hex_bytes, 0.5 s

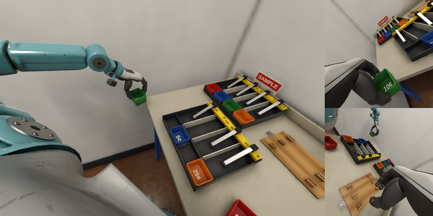R 574 299 112, 0 100 0, -60 0 80, 32, tips 15 23 124, 21 70 125, 4 71 125. L -118 372 446, 0 100 0, -79 0 -61, 54, tips 15 -12 124, 21 -80 125, 4 -81 125. Base. Camera 486, 0 73 69, 100 0 0

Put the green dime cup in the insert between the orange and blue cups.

7FE7FC802800800800AA78008008008008008008008008007FF7F78017E77FD8019828008008008008008008008008004DF45B675
